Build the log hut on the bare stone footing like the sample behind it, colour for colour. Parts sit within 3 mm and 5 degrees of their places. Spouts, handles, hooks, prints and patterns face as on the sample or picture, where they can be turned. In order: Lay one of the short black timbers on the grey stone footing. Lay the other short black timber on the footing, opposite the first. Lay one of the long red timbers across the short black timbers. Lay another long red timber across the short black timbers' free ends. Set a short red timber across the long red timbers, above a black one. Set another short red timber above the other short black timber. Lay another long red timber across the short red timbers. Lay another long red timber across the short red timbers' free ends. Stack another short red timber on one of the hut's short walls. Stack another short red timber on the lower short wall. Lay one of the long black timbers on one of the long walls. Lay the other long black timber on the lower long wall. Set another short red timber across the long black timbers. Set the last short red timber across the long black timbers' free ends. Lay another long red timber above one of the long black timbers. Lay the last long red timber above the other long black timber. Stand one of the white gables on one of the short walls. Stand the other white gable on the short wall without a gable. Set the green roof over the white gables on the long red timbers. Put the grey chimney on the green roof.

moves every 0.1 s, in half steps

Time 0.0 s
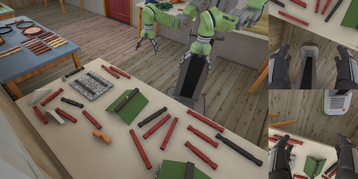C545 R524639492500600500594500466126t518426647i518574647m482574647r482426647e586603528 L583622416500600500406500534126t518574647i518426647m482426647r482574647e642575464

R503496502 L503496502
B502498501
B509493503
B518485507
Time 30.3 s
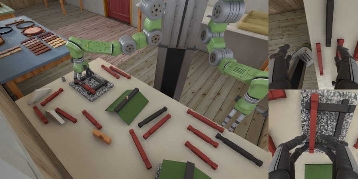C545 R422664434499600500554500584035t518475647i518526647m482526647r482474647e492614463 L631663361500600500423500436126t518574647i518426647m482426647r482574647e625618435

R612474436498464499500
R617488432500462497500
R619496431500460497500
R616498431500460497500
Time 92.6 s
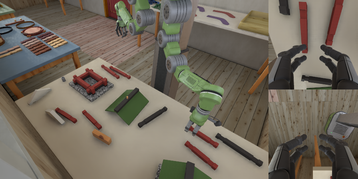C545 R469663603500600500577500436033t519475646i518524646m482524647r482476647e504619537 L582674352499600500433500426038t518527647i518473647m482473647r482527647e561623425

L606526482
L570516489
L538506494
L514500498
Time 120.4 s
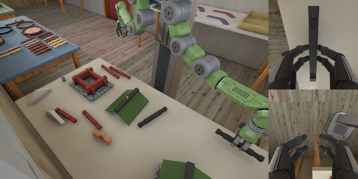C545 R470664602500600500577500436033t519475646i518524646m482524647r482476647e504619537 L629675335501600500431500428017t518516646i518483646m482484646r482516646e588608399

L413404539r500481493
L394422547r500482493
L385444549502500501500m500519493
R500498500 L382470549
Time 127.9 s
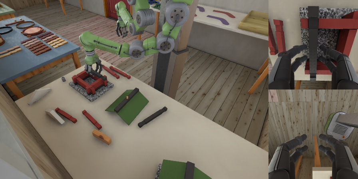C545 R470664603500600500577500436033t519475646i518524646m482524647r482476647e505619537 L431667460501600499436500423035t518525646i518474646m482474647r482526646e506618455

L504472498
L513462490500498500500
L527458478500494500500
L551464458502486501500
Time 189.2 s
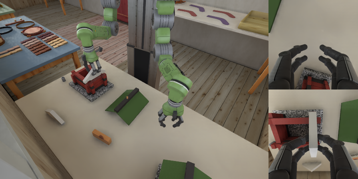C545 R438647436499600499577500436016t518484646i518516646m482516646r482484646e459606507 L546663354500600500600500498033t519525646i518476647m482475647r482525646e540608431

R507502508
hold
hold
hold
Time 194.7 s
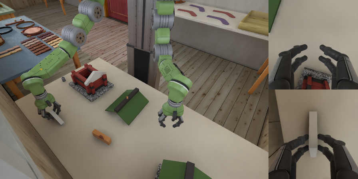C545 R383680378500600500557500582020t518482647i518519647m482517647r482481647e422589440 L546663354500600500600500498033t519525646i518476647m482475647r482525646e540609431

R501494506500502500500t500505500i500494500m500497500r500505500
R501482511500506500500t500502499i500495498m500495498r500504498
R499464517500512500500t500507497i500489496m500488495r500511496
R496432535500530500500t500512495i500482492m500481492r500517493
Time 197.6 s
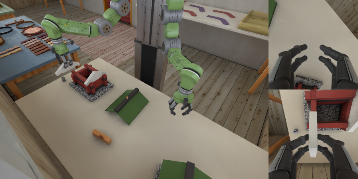C545 R395641449500600499577500436016t518484646i518516646m482515646r482483646e452598495 L564662375500600499600500499033t519525646i518476647m482475647r482525646e557609451

B450509501
B462507500
B477504500
hold
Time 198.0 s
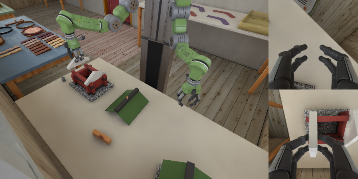C545 R406641461499600500577500436016t518484646i518516646m482515646r482483646e463598508 L576663388500600499600500499033t519525646i518476647m482475647r482525646e569609464

hold
hold
hold
hold
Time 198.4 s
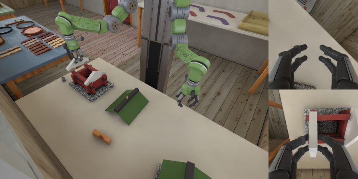C545 R405642459500600500577500436016t518484646i518516646m482515646r482483646e463598508 L574663387500600500600500499033t519525646i518476647m482475647r482525646e569609464

hold
hold
hold
hold
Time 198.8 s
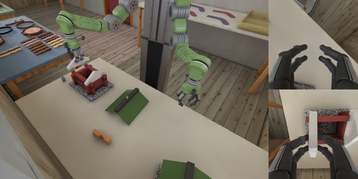C545 R406641461500600500577500436016t518484646i518516646m482515646r482483646e463598508 L575663388500600500600500499033t519525646i518476647m482475647r482525646e569609464

hold
R503502502500498500500
R507508508500496500500
R508522509500496500500
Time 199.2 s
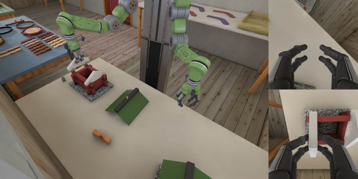C545 R406643461500600500578500437016t518484646i518516646m482515646r482483646e464599508 L575663387500600500600500499033t519525646i518476647m482475647r482525646e569609464

R507530508500496500500
R505526504
R502516501
hold
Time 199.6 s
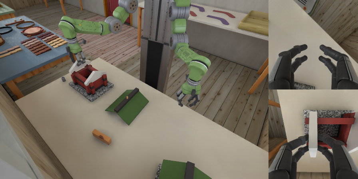C545 R407648461500600500579500439016t518484646i518516646m482515646r482483646e465602509 L575663388500600500600500499033t519525646i518476647m482475647r482525646e569609464

hold
hold
hold
hold
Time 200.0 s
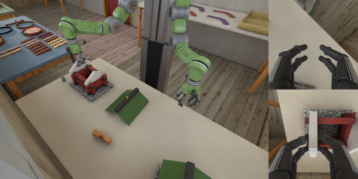C545 R407649461500600500579500439016t518484646i518516646m482515646r482483646e465602509 L575663388500600500600500499033t519525646i518476647m482475647r482525646e569609464

R502498501
R503502502
R503504502
R503506505
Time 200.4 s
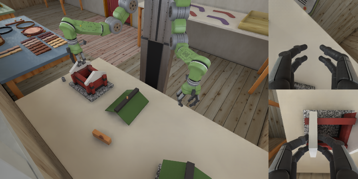C545 R407649461500600500579500439016t518484646i518516646m482515646r482483646e465602509 L575663388500600500600500499033t519525646i518476647m482475647r482525646e569609464

R502508504
R502510504
R502508501
R502508501
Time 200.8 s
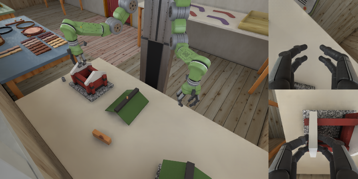C545 R407652462500600500579500439016t518484646i518516646m482515646r482483646e465603510 L575663388500600500600500499033t519525646i518476647m482475647r482525646e569609464

R502506501
R500504503
R500500503
hold
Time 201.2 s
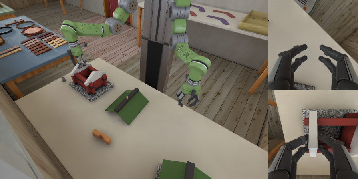C545 R407653462500600500579500439016t518484646i518516646m482515646r482483646e466604510 L575663388500600500600500499033t519525646i518476647m482475647r482525646e569609464

hold
Rt500508496i500488495m500487495r500513495
R500496503t500502499i500496499m500496499r500504499
Rt500499500i500501500m500501500r500499500
Rt500499500i500501500m500501500r500499500
Rt500498500i500502500m500501500r500498500
R502496501t500498500i500502500m500502500r500498500
R502494501t500494500i500506500m500508500r500494500
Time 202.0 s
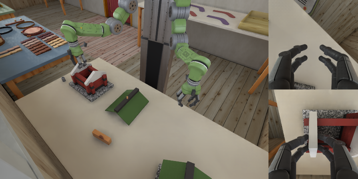C545 R407653462500600500579500439022t518481646i518519647m482518647r482480647e466604510 L575663388500600500600500499033t519525646i518476647m482475647r482525646e569609464

R502490501t500490500i500510500m500512500r500491500
R502482501
R504472501m500505500r500495500
R515452494
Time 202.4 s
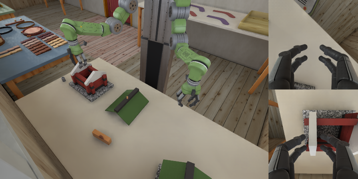C545 R407650462500600500579500439041t518471646i518528647m482529647r482472647e466603510 L575663388500600500600500499033t519525646i518476647m482475647r482525646e569609464

R530436481
R555448462
R575470447500498500500
R591486437
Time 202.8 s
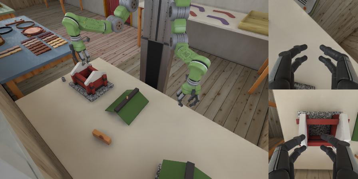C545 R418641454499600500579500439042t518471646i518529647m482529647r482471647e468600508 L575663388500600500600500499033t519525646i518476647m482475647r482525646e569609464

R597492432
R604496429500498497500
R601498430
R601498430498498499500
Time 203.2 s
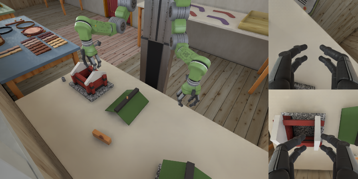C545 R436640441500600501580501440042t518471646i518529647m482529647r482471647e472600504 L575663387500600500600500499033t519525646i518476647m482475647r482525646e569609464

R600498431498498499500
R601502430
R601510430498498499500
R601528430
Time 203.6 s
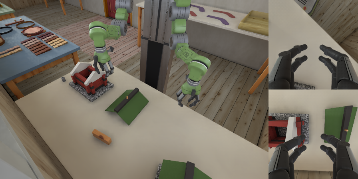C545 R459642424499600501581501441042t518471646i518529647m482529647r482471647e476601496 L575663387500600500600500499033t519525646i518476647m482475647r482525646e569609464

R601548430498498499500
R599566430
R597574432497498498500
R586570440497498498500
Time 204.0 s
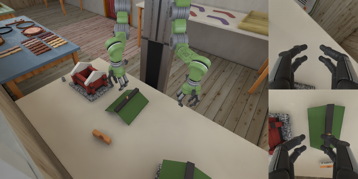C545 R480655409499600502582502442042t518471646i518529647m482529647r482471647e482603485 L575663387500600500600500499033t519525646i518476647m482475647r482525646e569609464

R568560452497498498500
R544538471
R521520486
hold
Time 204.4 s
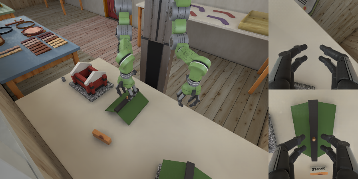C545 R491664402500600501582501443042t518471646i518529647m482529647r482471647e486602478 L575663387500600500600500499033t519525646i518476647m482475647r482525646e569609464

hold
hold
hold
hold
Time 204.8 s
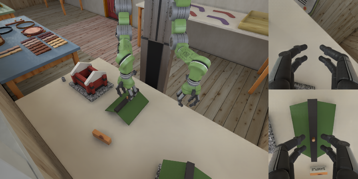C545 R491665402500600500582500443042t518471646i518529647m482529647r482471647e486602479 L575663387500600500600500499033t519525646i518476647m482475647r482525646e569609464

hold
hold
R498498503
hold
hold
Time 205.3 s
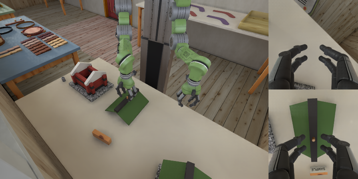C545 R491665402500600500582500443042t518471646i518529647m482529647r482471647e486602479 L575663387500600500600500499033t519525646i518476647m482475647r482525646e569609464

hold
R501514506t500504501i500495500m500494500r500505500
R503532505
R503538505t500505500i500495500m500494500r500505500
